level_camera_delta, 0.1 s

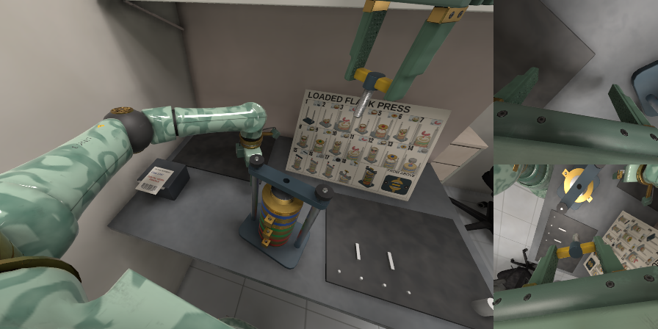R 160 89 238, 1 100 0, -36 1 93, 55. L 10 475 440, -2 100 1, 19 1 -98, 110. Base. Camera 538, 0 72 70, 100 0 0

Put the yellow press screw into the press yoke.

R474506513500482500490 L500500500 B500500500
